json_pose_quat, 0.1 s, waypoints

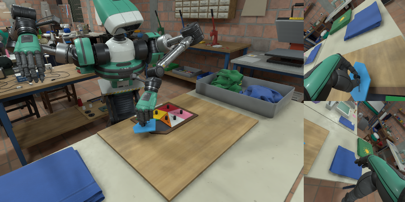R 410 -377 315, 0 0 -100, 100 0 0, 96, tips 15 -12 123, 21 106 124, 4 106 125, -13 107 122, -28 104 102. L 522 -37 73, 0 0 -100, -68 74 0, 2, tips 15 -34 125, 16 -58 126, 7 -44 63, -10 -42 56, -22 -41 51. Camera 1166 -251 511, -83 33 -44, 38 92 -3
{"right": {"position": [0.410, -0.377, 0.315], "rotation": [0.000, -0.707, -0.707, 0.000], "gripper": 0.096, "thumb": [0.015, -0.012, 0.123], "index": [0.021, 0.106, 0.124], "middle": [0.004, 0.106, 0.125], "ring": [-0.013, 0.107, 0.122], "little": [-0.028, 0.104, 0.102]}, "left": {"position": [0.522, -0.037, 0.073], "rotation": [0.000, -0.364, 0.932, 0.001], "gripper": 0.002, "thumb": [0.015, -0.034, 0.125], "index": [0.016, -0.058, 0.126], "middle": [0.007, -0.044, 0.063], "ring": [-0.010, -0.042, 0.056], "little": [-0.022, -0.041, 0.051]}}

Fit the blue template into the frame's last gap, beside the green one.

{"right": {"position": [0.410, -0.377, 0.314], "rotation": [0.000, -0.709, -0.705, 0.000]}, "left": {"position": [0.519, -0.025, 0.073], "rotation": [0.000, -0.517, 0.856, 0.001], "gripper": 0.000, "thumb": [0.016, -0.044, 0.122], "index": [0.017, -0.048, 0.123], "middle": [0.007, -0.045, 0.063], "ring": [-0.010, -0.043, 0.056], "little": [-0.022, -0.042, 0.051]}}
